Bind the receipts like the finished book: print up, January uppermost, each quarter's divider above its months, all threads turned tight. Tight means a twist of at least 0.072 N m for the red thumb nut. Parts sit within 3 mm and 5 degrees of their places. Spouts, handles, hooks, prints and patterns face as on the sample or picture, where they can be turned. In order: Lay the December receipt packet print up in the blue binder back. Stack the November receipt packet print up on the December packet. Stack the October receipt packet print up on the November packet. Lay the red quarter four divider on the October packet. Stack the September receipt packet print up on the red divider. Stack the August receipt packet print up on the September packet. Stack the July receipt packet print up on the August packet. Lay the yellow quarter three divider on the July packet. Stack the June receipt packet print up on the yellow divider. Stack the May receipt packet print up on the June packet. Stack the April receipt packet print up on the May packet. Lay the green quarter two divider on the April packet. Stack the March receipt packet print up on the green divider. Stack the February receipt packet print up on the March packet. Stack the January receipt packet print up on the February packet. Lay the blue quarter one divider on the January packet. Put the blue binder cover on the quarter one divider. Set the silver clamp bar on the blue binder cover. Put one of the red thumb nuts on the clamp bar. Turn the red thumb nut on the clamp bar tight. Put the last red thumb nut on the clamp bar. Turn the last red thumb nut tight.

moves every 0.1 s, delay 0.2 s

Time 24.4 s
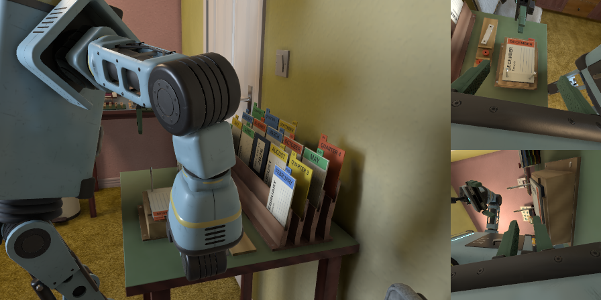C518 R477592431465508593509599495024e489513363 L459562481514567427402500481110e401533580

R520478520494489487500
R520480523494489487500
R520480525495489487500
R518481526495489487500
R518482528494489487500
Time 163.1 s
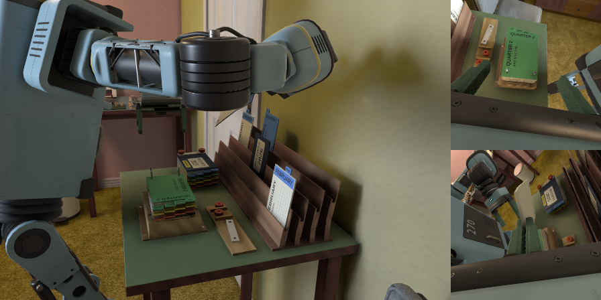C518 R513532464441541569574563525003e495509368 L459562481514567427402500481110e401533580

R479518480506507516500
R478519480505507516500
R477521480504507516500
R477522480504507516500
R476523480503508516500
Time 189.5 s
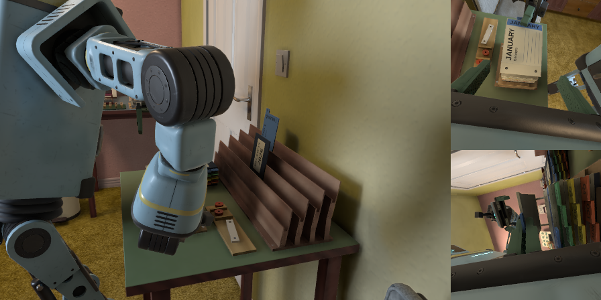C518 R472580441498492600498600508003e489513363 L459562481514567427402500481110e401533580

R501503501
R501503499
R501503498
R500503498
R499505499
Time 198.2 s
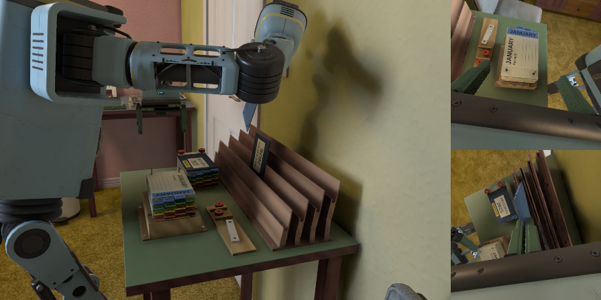C518 R525533507474587541596522516002e517516418 L459562481514567427402500481110e401533580

R485504473509505515500e488507454
R484505472508505515500
R484506472508506514500
R484510471508506515500
R484509470508506515500
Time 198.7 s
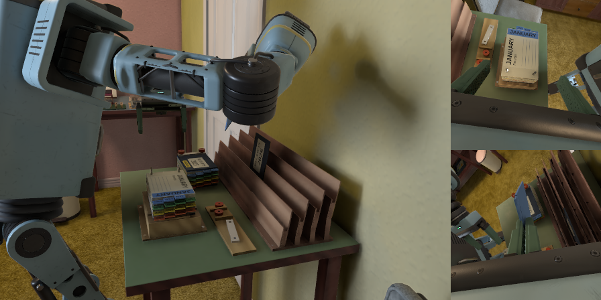C518 R516535492457569558589545511002e510520393 L459562481514567427402500481110e401533580

R483510470508507515500
R483511470507507515500
R482513469506507516500
R482514470505507516500
R482515469505508515500
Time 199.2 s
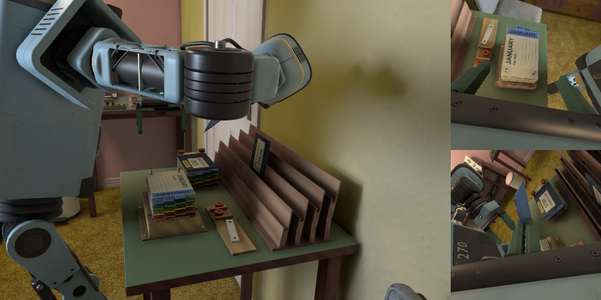C518 R506541476450546573574567508002e496510369 L459562481514567427402500481110e401533580

R482516469504508515500e476475480
R481517468504508516500
R479518468503508516500
R479520468502508515500
R479521469501508515500
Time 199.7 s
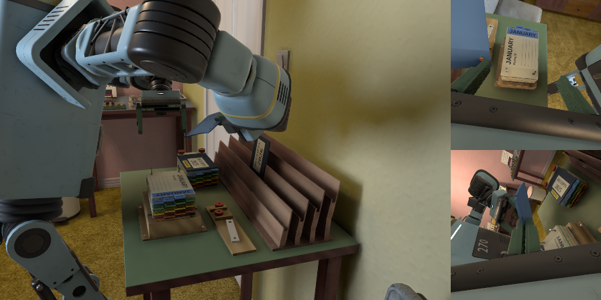C518 R496550458452525584551586504002e484496359 L459562481514567427402500481110e401533580

R477523469500508516500
R477525471500508516500
R476526472499508515500
R475529476497509515500
R473532482497509515500
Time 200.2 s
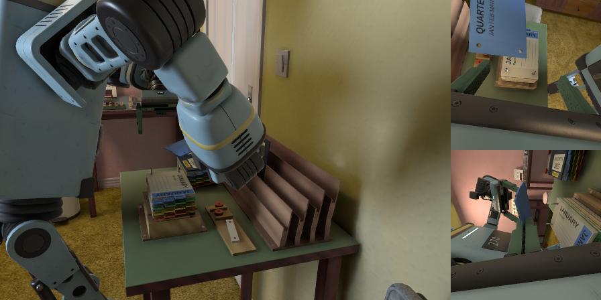C518 R483563441462511592524597498002e480492357 L459562481514567427402500481110e401533580

R476528490497507514500
R484520499497504510500
R491512504498502505500
hold
hold
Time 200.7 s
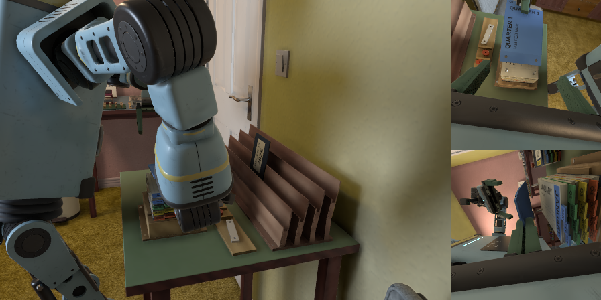C518 R473576437471509595503600492002e484499359 L459562481514567427402500481110e401533580

hold
R498501504
R496502509500501500500
R495503511
R496505509
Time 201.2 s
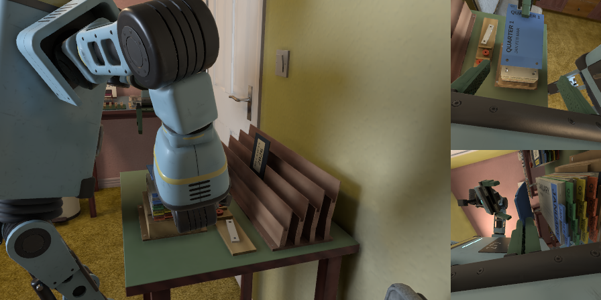C518 R472576439472509596503600492002e484500359 L459562481514567427402500481110e401533580

R498506505
R500506502
R499505500
R499504499
R500503500
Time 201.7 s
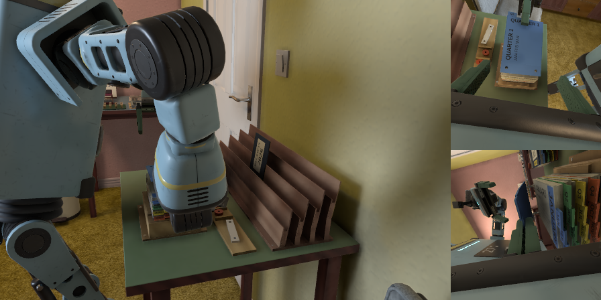C518 R470579442472509596503600492002e486503360 L459562481514567427402500481110e401533580

R501503501
R502503501
R502502500
R501502498
R499503498
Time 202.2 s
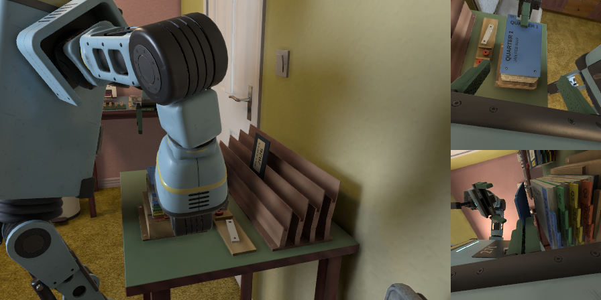C518 R471581442472509596503600492002e487505361 L459562481514567427402500481110e401533580

R499505499
R499505500
R500503500
hold
hold
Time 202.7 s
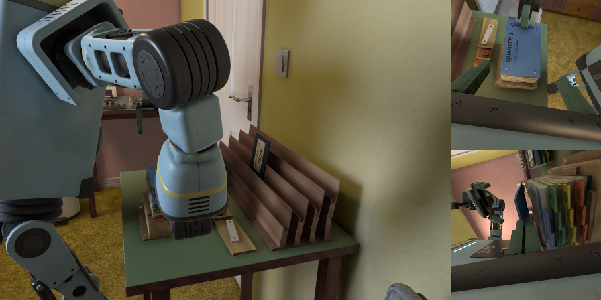C518 R471583442472509596503600492002e488507361 L459562481514567427402500481110e401533580

R500500500500500500522
hold
hold
hold
R500500499
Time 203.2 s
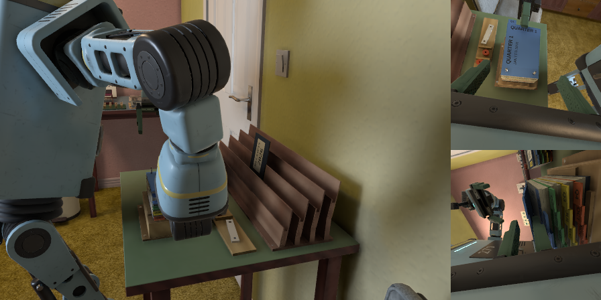C518 R471583442472509596503600492024e488507361 L459562481514567427402500481110e401533580

R502500493
R505500485
R507500478
R510498476500499499500
R518489486499495495500
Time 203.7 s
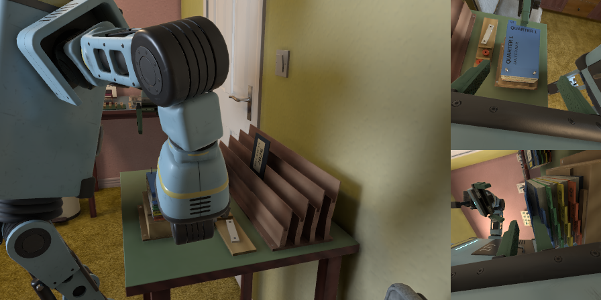C518 R473583436472509596503600491024e487505360 L459562481514567427402500481110e401533580

R527479500498490491500
R530478514497488489500
R530481523496487488500
R528484527496487487500
R525487527495488487500
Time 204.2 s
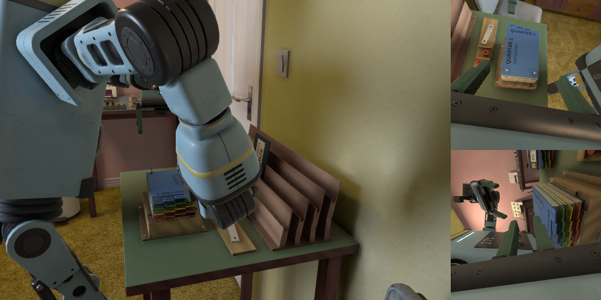C518 R486574438457519589520597489024e484497359 L459562481514567427402500481110e401533580

R522488526495488487500
R522489525495488486500
R521491524495489487500
R519492523494489487500
R517492522494488486500
